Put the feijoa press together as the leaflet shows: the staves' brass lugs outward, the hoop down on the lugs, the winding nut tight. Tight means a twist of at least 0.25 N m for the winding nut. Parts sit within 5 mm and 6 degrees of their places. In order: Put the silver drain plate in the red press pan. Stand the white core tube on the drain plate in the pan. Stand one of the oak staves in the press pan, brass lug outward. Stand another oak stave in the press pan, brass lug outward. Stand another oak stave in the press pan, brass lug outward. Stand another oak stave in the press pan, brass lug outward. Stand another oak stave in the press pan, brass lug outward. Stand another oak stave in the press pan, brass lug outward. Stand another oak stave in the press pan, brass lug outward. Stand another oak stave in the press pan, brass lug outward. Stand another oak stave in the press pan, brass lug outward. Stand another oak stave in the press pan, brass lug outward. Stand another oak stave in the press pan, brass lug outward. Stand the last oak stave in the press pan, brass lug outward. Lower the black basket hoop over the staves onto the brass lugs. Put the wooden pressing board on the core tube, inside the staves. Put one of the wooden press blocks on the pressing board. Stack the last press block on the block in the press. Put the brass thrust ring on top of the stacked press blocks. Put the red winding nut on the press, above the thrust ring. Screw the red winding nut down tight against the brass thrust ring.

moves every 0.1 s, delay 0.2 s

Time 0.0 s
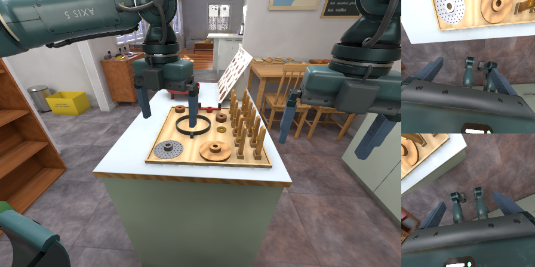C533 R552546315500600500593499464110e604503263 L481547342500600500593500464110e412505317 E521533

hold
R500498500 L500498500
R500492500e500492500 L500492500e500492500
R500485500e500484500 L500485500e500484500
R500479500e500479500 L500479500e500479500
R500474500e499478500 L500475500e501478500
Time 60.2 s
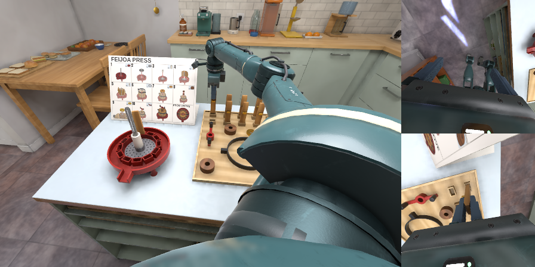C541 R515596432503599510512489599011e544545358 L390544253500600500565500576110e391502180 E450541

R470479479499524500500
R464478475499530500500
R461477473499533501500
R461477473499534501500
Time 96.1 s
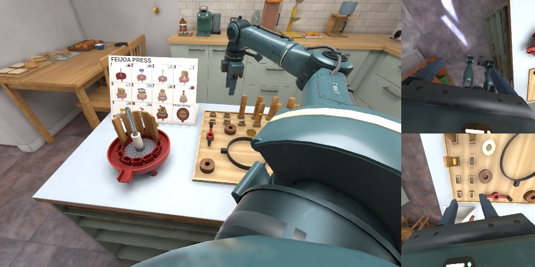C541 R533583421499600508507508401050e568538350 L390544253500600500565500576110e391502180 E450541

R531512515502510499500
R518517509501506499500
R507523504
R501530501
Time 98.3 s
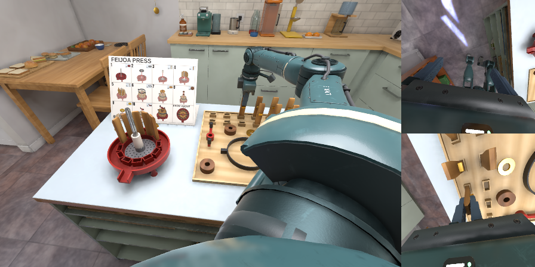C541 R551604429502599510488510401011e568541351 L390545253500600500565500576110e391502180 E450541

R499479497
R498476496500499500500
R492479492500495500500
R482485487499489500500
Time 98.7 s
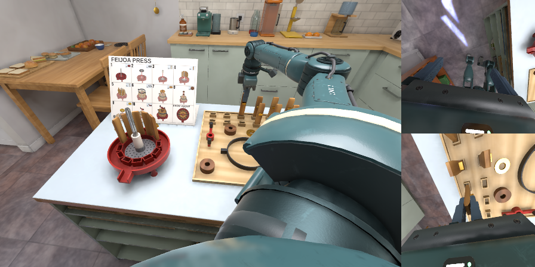C541 R551597428502599510488510401011e569540350 L390545253500600500565500576110e391502180 E450541

R470489479499482500500
R459490473499477500500
R454491469498474499500
R453491468498472499500
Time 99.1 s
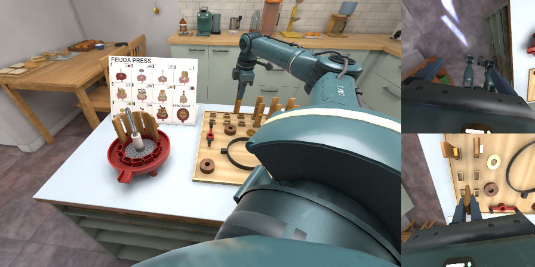C541 R540591421500600509509509401011e573539348 L390545253500600500565500576110e391502180 E450541

R453491468498472500500
R453491468498472500500
R452491468498472499500
R452491468498472498500e482495510 Le501500500
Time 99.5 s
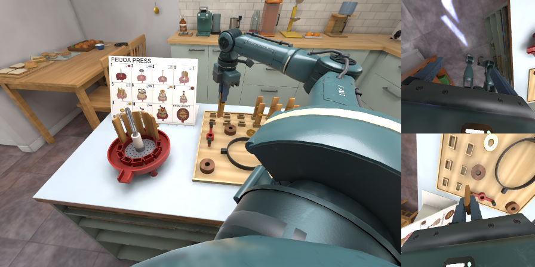C541 R519587407498600506549507413011e572539348 L390545253500600500565500576110e391502180 E450541

R453491468498473499500e479493510
R454490468498473499500
R454491467499472498500
R453491468499473499500
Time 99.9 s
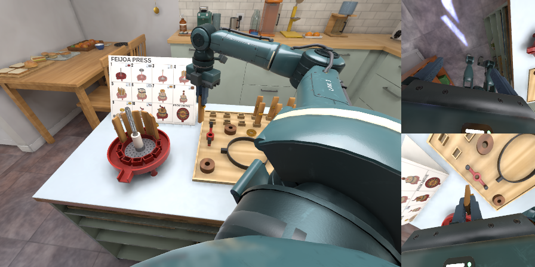C541 R498582393498600503581503441011e565537352 L390544253500600500565500576110e392502180 E450541

R453491468499473499500
R455491469499473498500
R459492472499475498500e465492506
R463493476500478499500
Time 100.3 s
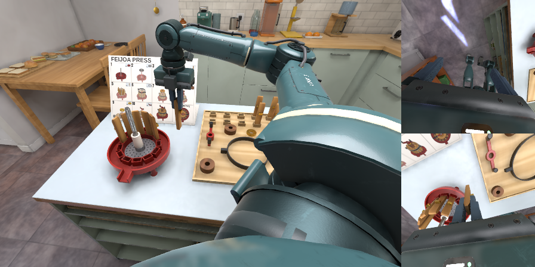C541 R477578378500600501598501480011e551535357 L390544253500600500565500576110e392502180 E450541

R471497481500483500500
R480503487500488500500
R489511493500494500500
R496518497
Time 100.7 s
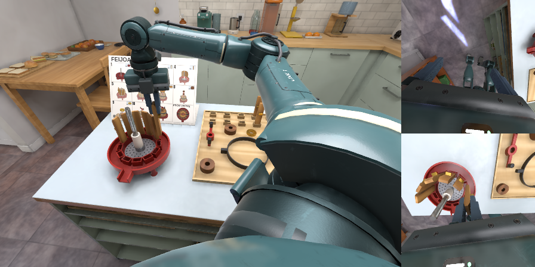C541 R463576369501600501599498510011e537532359 L390544253500600500565500576110e392502180 E450541

R500517500
R500512501
R500506500
hold
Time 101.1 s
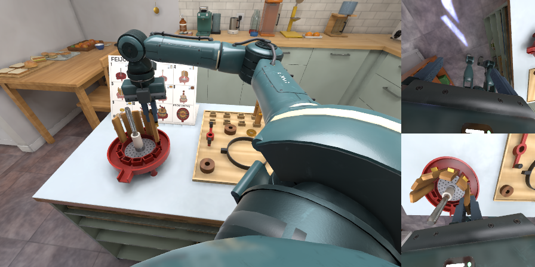C541 R461583367501600501599499514011e534535359 L390544253500600500565500576110e392502180 E450541

hold
R501502500
R502504500499500501500
R501507500
R500509500
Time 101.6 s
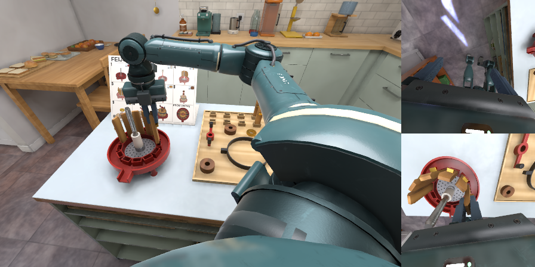C541 R461584367501600501599498514011e535535359 L390544253500600500565500576110e392502180 E450541

R500511500
R500512500
R500511500
R500509500
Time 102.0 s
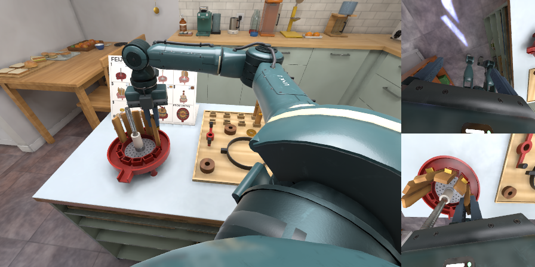C541 R461588367501600500599499514011e536537359 L390544253500600500565500576110e392502180 E450541

hold
R500501500
hold
hold
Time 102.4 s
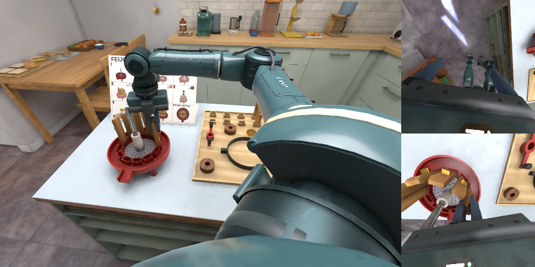C541 R461592367501600500599499514011e536538359 L390544253500600500565500576110e392502180 E450541

R500500500500500500511
hold
hold
hold
hold
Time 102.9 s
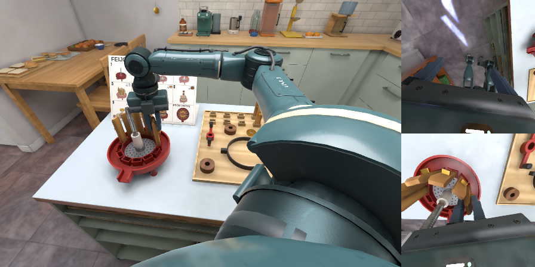C541 R461592367501600500599499514022e536538359 L390544253500600500565500576110e392502180 E450541

hold
R500493500500500500513
R500484500
R501476501500499500500e498489500
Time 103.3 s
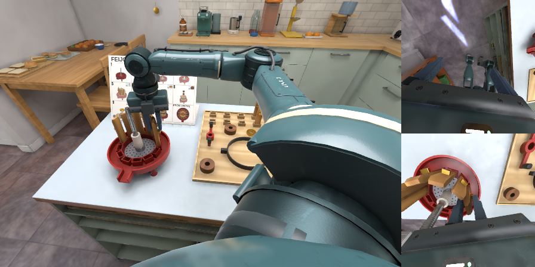C541 R461592367501600500599499514022e536538359 L390544253500600500565500576110e392502180 E450541

R504473502500498499500e501487499 Le498503500
R513477506500495500500
R526485511500491500500
R540493518500486500500
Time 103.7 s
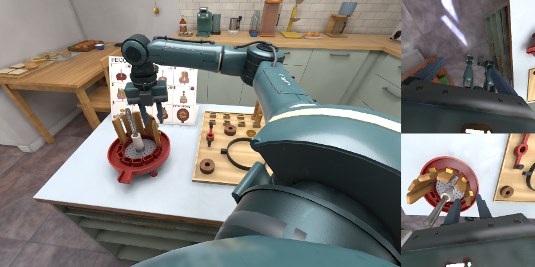C541 R462583368501600500599499515035e536535359 L390545253500600500565500576110e391502180 E450541

R550501523500482500500
R554505524500480500500
R554505525500480499500
R554505525500480499500
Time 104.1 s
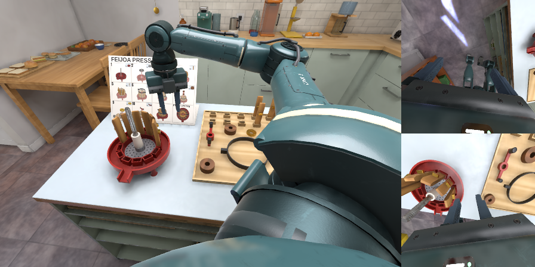C541 R478579375500600500594499535035e550535357 L390544253500600500565500576110e391503180 E450541

R555505525500480500500
R555505525500480500500
R555505525500480499500
R555505525500479499500
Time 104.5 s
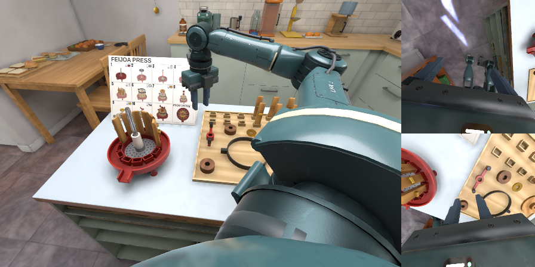C541 R503581386500600500579500561035e568537351 L390544253500600500565500576110e391503180 E450541

R554505525500479500500
R554505525500480500500
R555505525500480499500
R555505525500479499500
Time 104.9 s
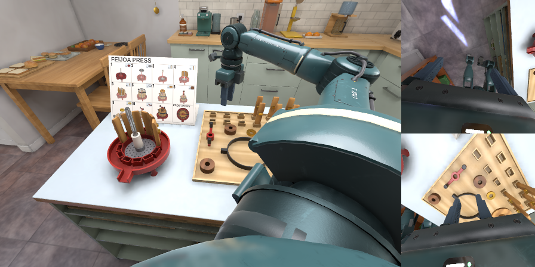C541 R527583397500600500557500583035e579539344 L390544253500600500565500576110e391503180 E450541

R554506525500480499500
R549508523501482500500
R542510520501484500500
R529517514500488499500
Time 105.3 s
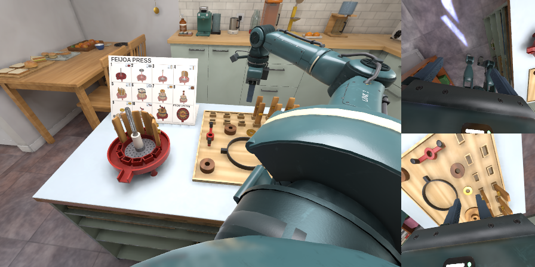C541 R552585408501600499529501596035e583539341 L390544253500600500565500576110e391503180 E450541

R516523508500493499500
R506529504
R501531501501499500500
R499524500
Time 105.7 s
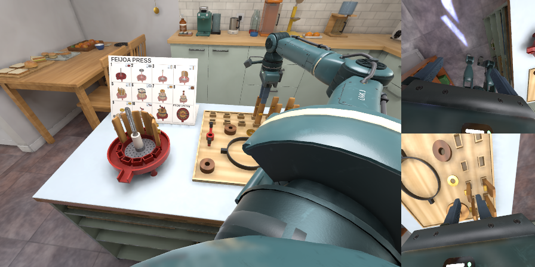C541 R566593414501600499512501599035e582539341 L390544253500600500565500576110e391503180 E450541

R499515500
R499507500
hold
hold
